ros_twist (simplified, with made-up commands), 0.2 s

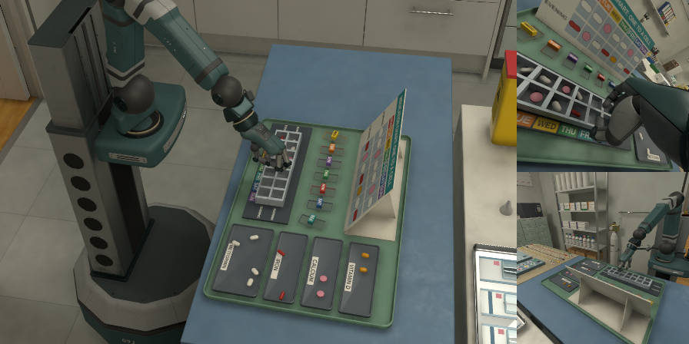R 481 -161 49, -1 -5 -100, 95 -32 0, 12, tips 18 28 107, 18 66 108, 7 44 74. Base. Camera 780 -1377 1275, -19 69 -70, 97 23 -3

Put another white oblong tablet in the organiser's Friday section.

twist: {linear: {x: -0.001, y: -0.203, z: -0.015}, angular: {x: 0.04, y: -0.02, z: -0.48}}
gripper: {position: 0.012}
thumb: {thumb_x: 0.000, thumb_y: 0.000, thumb_z: 0.000}
index: {index_x: 0.000, index_y: 0.000, index_z: 0.000}
middle: {middle_x: 0.000, middle_y: 0.000, middle_z: 0.000}
cmd_vel: {linear: {x: 0.000, y: 0.000}, angular: {z: 0.00}}
